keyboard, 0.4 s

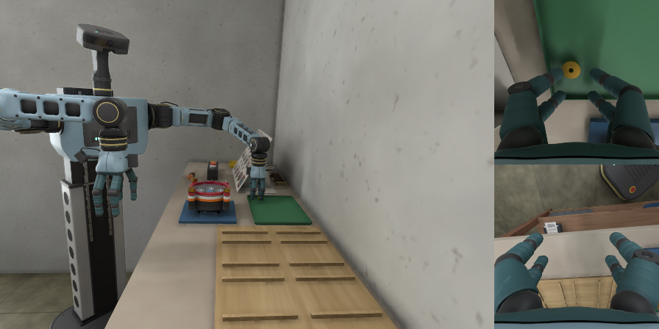R -307 260 634, 1 100 -1, -1 1 100, 87, tips 19 -52 131, 19 52 131, -19 52 131, -19 -52 131. L 62 392 1120, 0 100 0, 10 0 -100, 33, tips 18 25 131, 19 -25 131, -19 -24 131, -19 25 131. Base. Camera 422, 1 23 97, 100 -5 0

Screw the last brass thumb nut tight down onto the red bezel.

L> f7 w7 x7 thumb 0 -6 0 index 0 5 0 middle 0 6 0 ring 0 -6 0
